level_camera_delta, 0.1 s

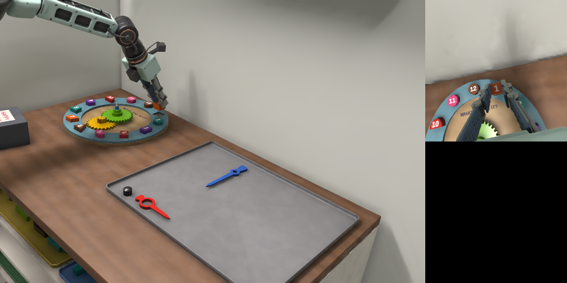R -133 563 1347, 32 87 38, 77 0 -64, 27. Base. Camera 639, 4 46 89, 100 -8 0

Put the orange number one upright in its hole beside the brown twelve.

R498502503501500501474 B500500500
